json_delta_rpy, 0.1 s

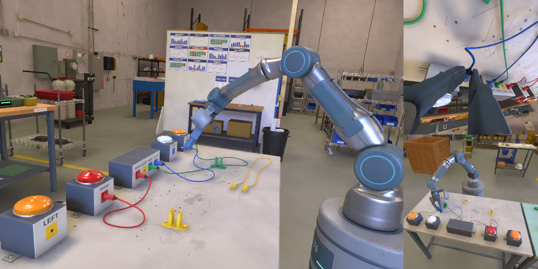R 635 -328 81, 46 30 -84, -7 95 30, 13. Base. Camera 546 781 384, 3 -98 -22, -100 -5 7

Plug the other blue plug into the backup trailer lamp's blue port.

{"arm": {"position": {"x": 2.6, "y": -7.3, "z": -8.0}, "rotation": {"roll": -0.1, "pitch": 0.2, "yaw": -3.4}, "grip": 0.00}}
